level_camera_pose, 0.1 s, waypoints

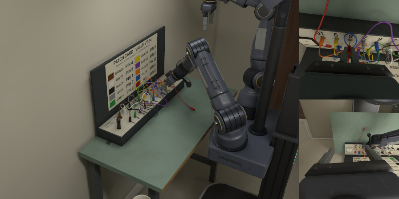R 320 647 1794, 0 100 -1, -42 0 -91, 100. L 81 1003 1729, -55 77 33, -51 1 -86, 10. Base. Camera 1110, 0 53 85, 100 0 0
R580662698500600499458500409100 L520751682445577533449501414010 B500500500

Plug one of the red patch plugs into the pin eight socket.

L520751682445577533448501414000
